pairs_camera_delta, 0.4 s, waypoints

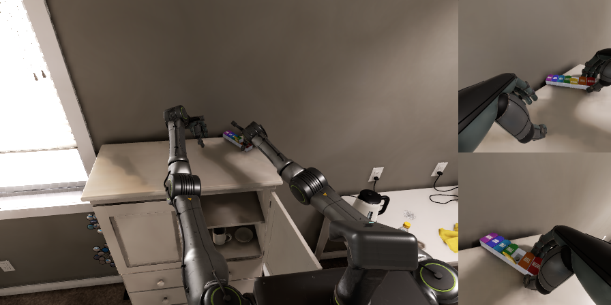R 91 -39 1422, -28 54 80, 59 -56 58, 45, tips 18 22 148, 25 88 149, 5 82 149, -14 91 145, -33 87 130. L -122 -64 1348, 29 73 61, -9 66 -75, 58, tips 18 -18 148, 25 -94 149, 5 -94 149, -15 -95 145, -33 -97 130. Camera 2140, 1 -81 -59

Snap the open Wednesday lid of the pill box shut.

R: position x=-2 y=+2 z=+2 rotation rx=-0.4 ry=-0.2 rz=+0.3 grip=-3 thumb thumb_x=+0 thumb_y=+0 thumb_z=+0 index index_x=-1 index_y=+0 index_z=+0 middle middle_x=+0 middle_y=-7 middle_z=+1 ring ring_x=-1 ring_y=-5 ring_z=+0 little little_x=+0 little_y=-8 little_z=+0 | L: position x=+0 y=+0 z=+0 grip=+1 thumb thumb_x=+0 thumb_y=+1 thumb_z=+0 index index_x=+0 index_y=+0 index_z=+1 middle middle_x=+0 middle_y=+1 middle_z=+0 ring ring_x=+0 ring_y=+0 ring_z=+0 little little_x=+0 little_y=+0 little_z=+0
